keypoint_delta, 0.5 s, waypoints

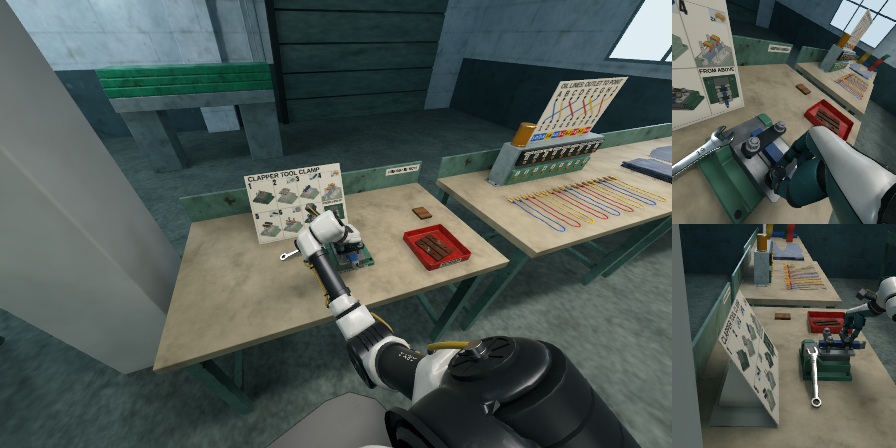R 19 576 559, -15 98 16, 75 0 66, 6, tips 15 32 124, 15 61 125, 6 45 62, -10 42 56, -22 42 51. Base. Camera 1568, 0 65 76, 100 0 0

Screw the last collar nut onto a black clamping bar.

R477502488542497547543497505t503516496i503485495m500500500r500499501l501500500 B500500500
